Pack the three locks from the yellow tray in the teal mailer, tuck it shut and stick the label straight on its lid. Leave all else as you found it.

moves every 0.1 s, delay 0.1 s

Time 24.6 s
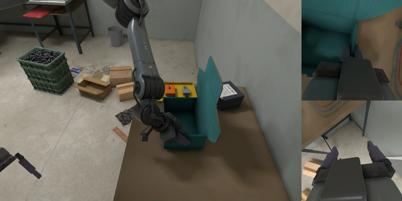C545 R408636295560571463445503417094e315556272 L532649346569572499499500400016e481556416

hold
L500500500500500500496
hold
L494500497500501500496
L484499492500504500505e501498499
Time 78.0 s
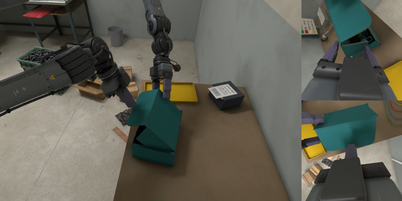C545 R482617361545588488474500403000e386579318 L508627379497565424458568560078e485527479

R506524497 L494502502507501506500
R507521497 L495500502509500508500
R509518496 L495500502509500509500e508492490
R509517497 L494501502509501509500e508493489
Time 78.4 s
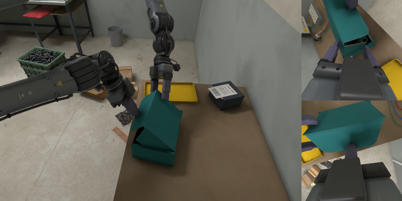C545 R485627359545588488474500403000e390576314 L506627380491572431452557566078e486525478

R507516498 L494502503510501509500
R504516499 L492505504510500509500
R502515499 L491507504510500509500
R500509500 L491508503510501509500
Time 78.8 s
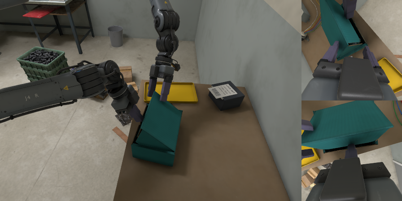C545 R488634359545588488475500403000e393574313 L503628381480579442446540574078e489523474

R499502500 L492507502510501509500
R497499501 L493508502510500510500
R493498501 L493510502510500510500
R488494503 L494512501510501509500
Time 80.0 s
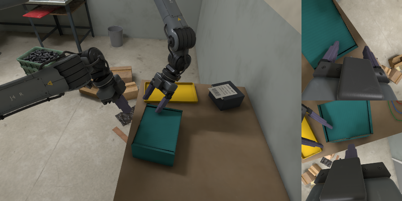C545 R477624361545588488475500403000e385579313 L498639383452583471441494580077e496529447

R500500500
hold
hold
R497499495500500500540 L503486506502498498460
R494498489500500500540 L508472511503496496460
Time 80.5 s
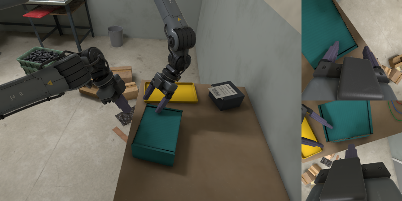C545 R477624361545588488475500403000e384579313 L498639383452583471441494580078e496529447

R491497482500500500540 L515477511504493493460e501479520
R488496476500500500540 L518493507505491490500
R485495473500500500540 L518502504505490488465
R485495473500500500529 L519506505506489488500
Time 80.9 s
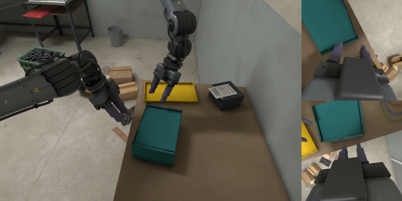C545 R472622352546588489475500403037e378581310 L505631387466590472431497572049e496521456

R487496474 L520506506506489488500
R487496474 L520505505505489487500
R487495474 L519505506506489487500
R486495474 L518505507506489488500
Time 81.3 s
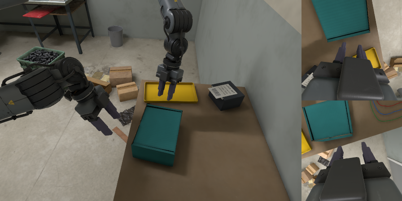C545 R467620342546588489475501403059e368584308 L513633389486596475421504561036e495521459

R487495473 L519505506505489488500
R487495474 L520505506505489488500
R488496477 L520504506505489487500
R490496481 L520503506505489487500
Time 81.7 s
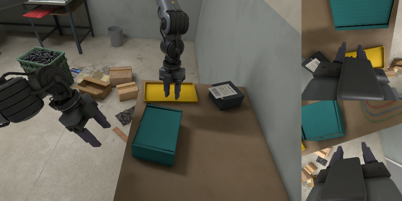C545 R460618329546588489475501403059e358587310 L522636392510598484413517546036e495522459

R495498489 L519504506504489487500
L519504506503489486500
L519503507503489486500
R500500500 L520503507502490486500
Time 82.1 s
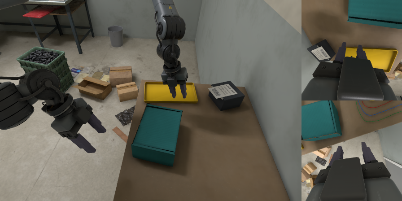C545 R458617325546588488475500403059e355588312 L531637395533594493411533532036e495524457

L520503506501490486500e501505491
L519503507501490486500
L519502505500491485500
L518503506500491485500
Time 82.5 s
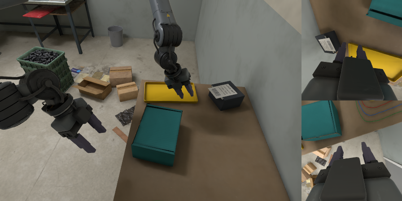C545 R458617325546588488475500403059e355588312 L540639398552585501416551519036e495527454

L518502507500491485500
L518501506499491485500
L519502506498491485500
L519502506498492484500
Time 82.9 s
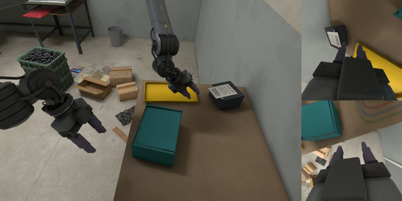C545 R458617325546588488475500403059e355588312 L548639401570571509428569507036e495532450

L517501506499492484500
L517501506499492485500
L517501506499491485500
L517501507499491485500
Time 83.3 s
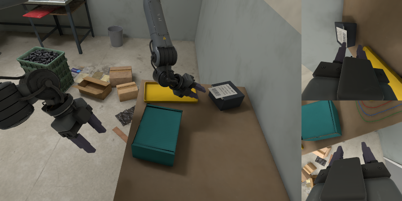C545 R458617325546588488475500403059e355588312 L556640403583553518446584498036e493538445

L516501506498492485500
L515501506499493486500
L509500504499495491500
hold
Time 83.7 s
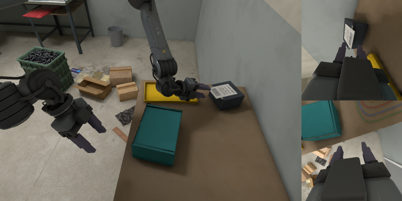C545 R458617325546588488475500403059e355588312 L563641406589537526465593491036e490547437

hold
hold
L509503502
L518505505
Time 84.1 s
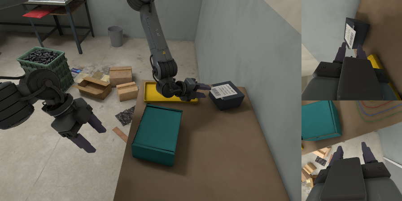C545 R458617325546588488475500403059e355588312 L564641406590534527467594490036e489548436

L519504506
L517503505
L513503504
L510501504
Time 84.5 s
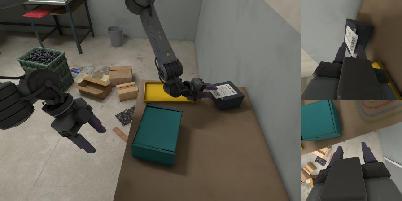C545 R458617325546588488475500403059e355588312 L572642408590534528467594490036e488550432

L506500502
hold
L499500499500501500500
L499500500
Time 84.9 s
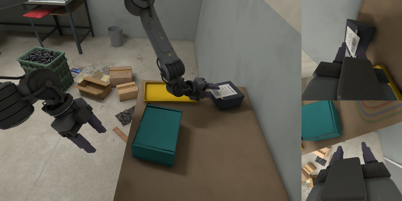C545 R458617325546588488475500403059e355588312 L574642409590534527467594490036e487550431

hold
hold
hold
L500500500500500500464
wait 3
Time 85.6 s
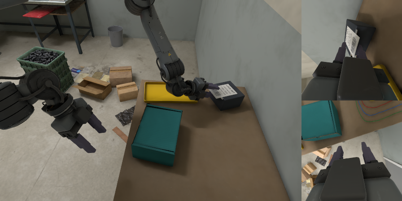C545 R458617325546588488475500403059e355588312 L574642409590534527467594490036e488550432

hold
hold
hold
hold
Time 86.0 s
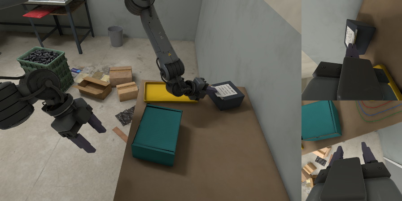C545 R458617325546588488475500403059e355588312 L574642409590534527467594490000e488550432

L500494500e505494499
Re504500500 L501483500e510484507
L501474500
L501472500
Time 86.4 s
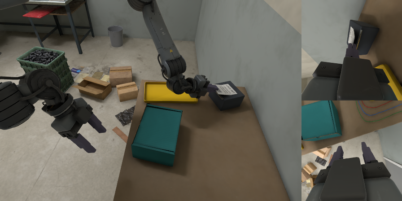C545 R458617325546588488475500403059e355588312 L574637409590534527467594490000e490547433

L501472501
L501472501
L493475494500501500500
L479482484500504500500
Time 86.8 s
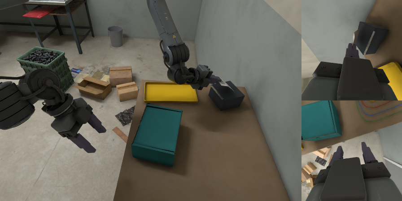C545 R458617325546588488475500403059e356588311 L574625409590534527467594490000e494537441

L466490476500507500500
L460497473501509500500
L458499472500509499500
L457500471500509499500
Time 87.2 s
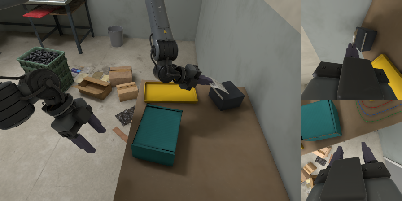C545 R458617325546588488475500403059e356588311 L561621400592535518466594494000e495532445

L458501471500509500500
L458501470500508500500
L457500470500508500500
L457500471500509500500
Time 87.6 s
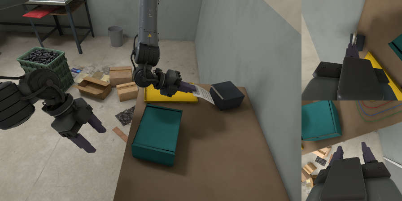C545 R458617325546588488475500403059e356588311 L539621386594534504466594499000e496532440

L458500471500509500500
L458501470500509500500
L457501470500509500500
L456500471500509500500
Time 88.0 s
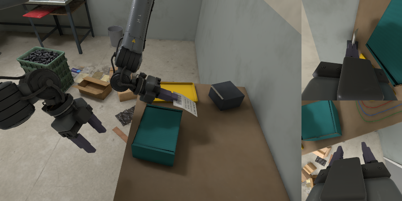C545 R458617325546588488475500403059e356588311 L520621372593534490466594503000e495534432

L457500471500509500500
L457500471500509500500e492514476
L467500477500507500500
L484500489
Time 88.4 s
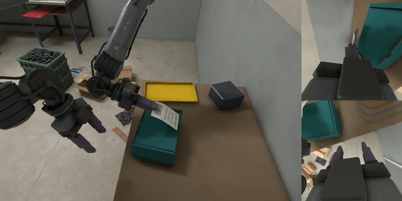C545 R458617325546588488475500403059e356588311 L501621360591535478466594508000e492538422

hold
hold
hold
hold
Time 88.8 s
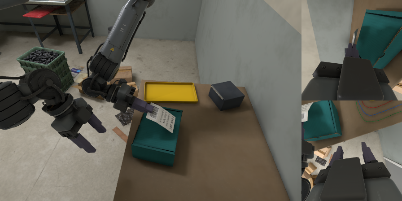C545 R458617325546588488475500403059e356588311 L499621359591534477467594509000e491540420

L500508500
L500515500
L499518500
L499517500
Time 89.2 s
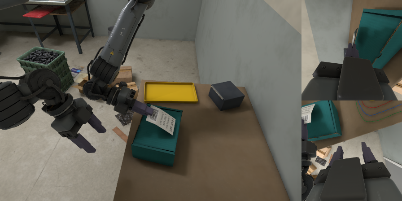C545 R458617325546588488475500403059e356588311 L499625359591534477467594509000e490541418

L496519501
L493520502
L493518502
L495514501
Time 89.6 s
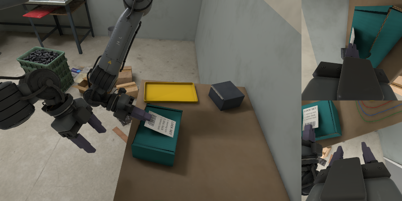C545 R458617325546588488475500403059e356588311 L497634359591534477467594508000e487545414

L497508501
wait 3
L500500500
L500500500500500500513
hold
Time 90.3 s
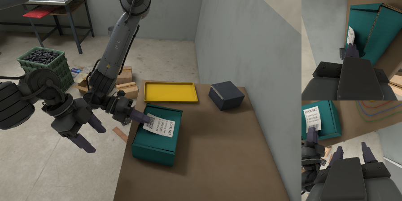C545 R458617325546588488475500403059e356588311 L496637359591534477467594509000e485548412

hold
hold
hold
hold
L497500501
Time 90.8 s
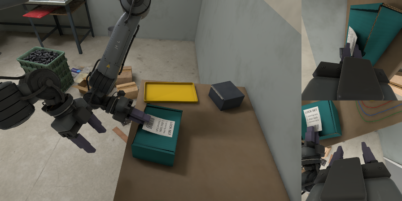C545 R458617325546588488475500403059e356588311 L496637359591534477467594509013e485548412

L490500502
L485499504
L483498504
L491498503501500503500
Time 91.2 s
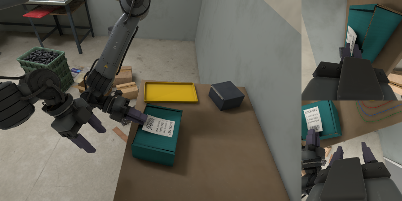C545 R458617325546588488475500403059e356588311 L492636360591535477467594509013e485549413

L502499500503500509500
L511499498504500514500
L515499496504500517500
L516501495504500517500
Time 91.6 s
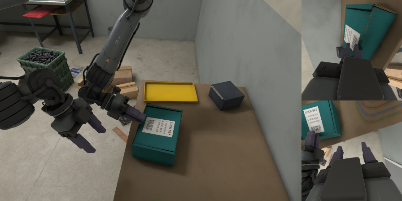C545 R458617325546588488475500403059e356588311 L492636361586546478455589512013e488547419

L518504495504500516500
L515507497503500512500
L508510499501500506500
L501509499
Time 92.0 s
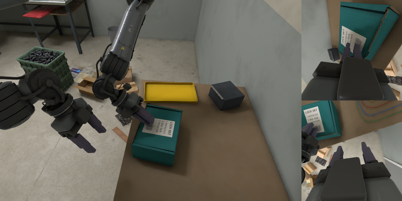C545 R458617325546588488475500403059e356588311 L499637359573566482436575517013e489547432

hold
L499501500
L499495500
L508493497
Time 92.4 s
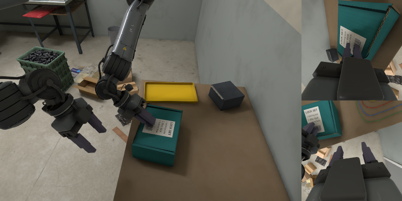C545 R458617325546588488475500403059e356588311 L500639359572567482435574517013e489547432

L526495493
L530500492
L516507496
L502509500
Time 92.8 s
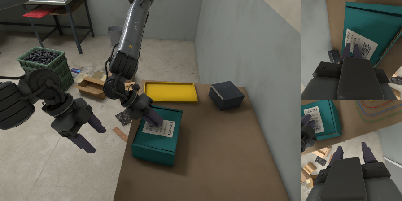C545 R458617325546588488475500403059e356588311 L508637356572567482435574516013e491545432

L498505501
L499501501
L499495501
L508493498e504493500
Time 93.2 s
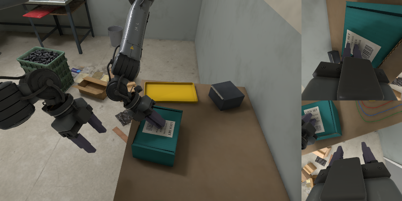C545 R458617325546588488475500403059e356588311 L509638356572567482435575516012e491544431

L526495493
L530500492
L515507497
L502509500500501500500
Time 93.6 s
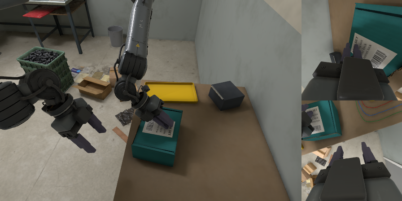C545 R458617325546588488475500403059e356588311 L517637354572567482435574516013e492542429

hold
L499501500
L499495500
L499493500
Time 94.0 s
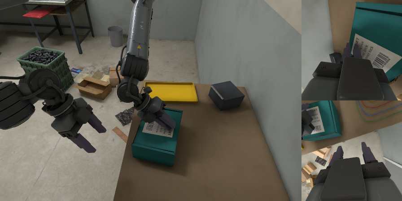C545 R458617325546588488475500403059e356588311 L518638354572567482435575517013e492541429

L500495501
L500498500
hold
hold
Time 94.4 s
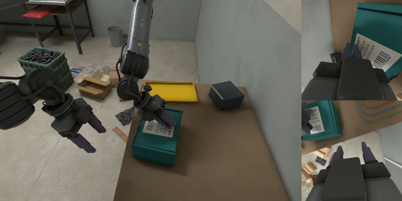C545 R458617325546588488475500403059e356588311 L518636354572567481435574517013e492541430

hold
hold
L499501501
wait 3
L493480502500500500540
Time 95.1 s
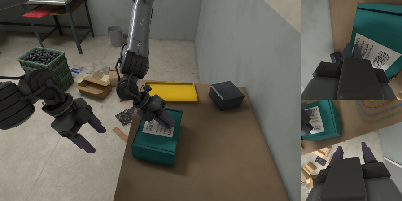C545 R458617325546588488475500403059e356588311 L517636354572567481435574517013e492541430

L484460504500500500540
L474459507500500500540
L465466508500500500540
L463470508500500500540
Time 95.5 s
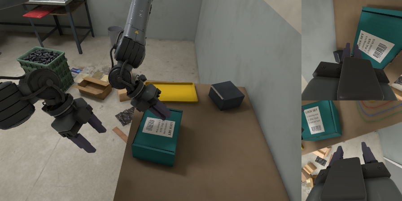C545 R458617325546588488475500403059e356588311 L511623356572567481435574517013e492543439

L466473508500500500536
L477481508500499499500
L490492505
hold
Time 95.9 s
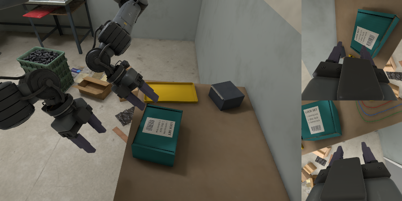C545 R458617325545588488475500403059e356588312 L496612359571567481435574517060e479560449

hold
hold
hold
hold
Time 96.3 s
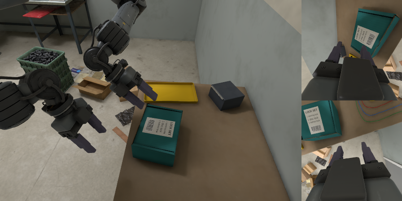C545 R458617325546588488475500403059e356588311 L496611360572567481435574516060e479561449

hold
hold
hold
hold
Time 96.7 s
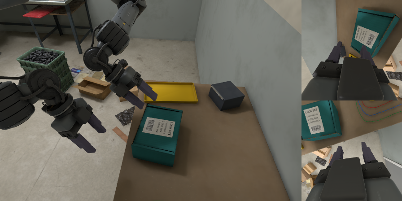C545 R458617325546588488475500403059e356588311 L496611360572567481435574516060e479561449

hold
hold
hold
hold
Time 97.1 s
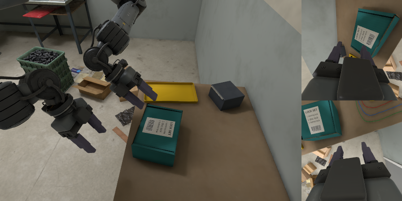C545 R458617325546588488475500403059e356588311 L496611360572567481435574516060e479561449

done
